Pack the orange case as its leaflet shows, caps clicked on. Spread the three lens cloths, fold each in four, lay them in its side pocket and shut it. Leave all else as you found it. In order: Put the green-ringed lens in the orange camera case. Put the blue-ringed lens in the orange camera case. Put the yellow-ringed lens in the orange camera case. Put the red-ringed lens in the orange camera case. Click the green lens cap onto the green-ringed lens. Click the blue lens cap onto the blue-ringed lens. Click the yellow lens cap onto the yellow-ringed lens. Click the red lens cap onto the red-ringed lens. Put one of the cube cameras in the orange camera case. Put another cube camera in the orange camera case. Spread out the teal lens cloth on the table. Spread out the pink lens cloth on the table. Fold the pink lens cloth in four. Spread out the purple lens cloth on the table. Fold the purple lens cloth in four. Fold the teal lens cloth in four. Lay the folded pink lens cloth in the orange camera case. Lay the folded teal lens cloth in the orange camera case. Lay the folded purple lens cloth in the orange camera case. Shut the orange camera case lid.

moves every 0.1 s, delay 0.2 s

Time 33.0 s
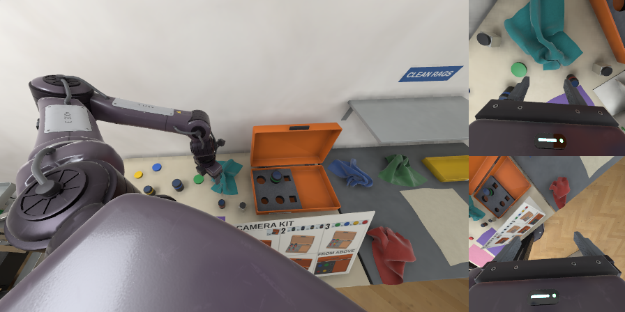C555 R614549255500600500585500448110e584484186 L469652330500600500575500433070e403551320 E532554

L457505500
L456505500
L456504500
L458504500e482500466
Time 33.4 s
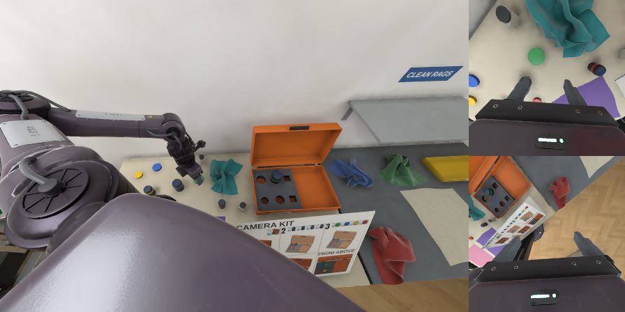C555 R615549256500600500585500448110e584484186 L449655331500600500575500433070e390550304 E532554

L465504500e487503471
L473502500e492501480
L482501500
L489501499
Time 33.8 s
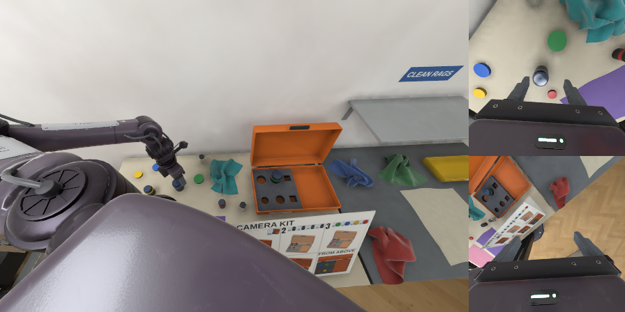C555 R615549256500600500585500448110e585484186 L434656331500600500575500433070e383550291 E532554

L495500499
hold
hold
hold
